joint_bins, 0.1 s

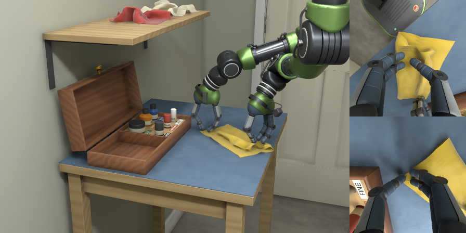R joints -18 -8 80 -17 -34 -155, 437 -124 19, 0 0 -100, -100 -7 0, 7, tips 0 -13 145, 12 12 146, -12 12 147. L joints -70 -5 79 -37 -91 -58, 249 -43 30, 4 -4 -100, 71 71 0, 9, tips 0 13 145, 12 -14 147, -12 -12 147. Torso joints 839. Base. Camera 92 1270 559, 30 -90 -33, -95 -31 0

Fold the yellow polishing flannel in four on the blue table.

128 128 128 128 128 128 17 128 128 128 128 128 128 128 129 128 132 127 131 127 129 124 17 128 128 128 128 128 128 128 128 128 128 128 128 128
